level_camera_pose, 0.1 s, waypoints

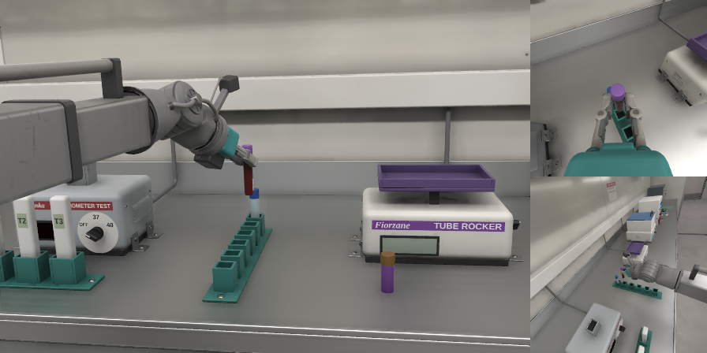R -40 184 934, 48 51 71, 83 0 -56, 15. Camera 1237, -1 22 97, 100 4 0
R490546484548551571583500444015

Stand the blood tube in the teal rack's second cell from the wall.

R490548484548552571583500444011
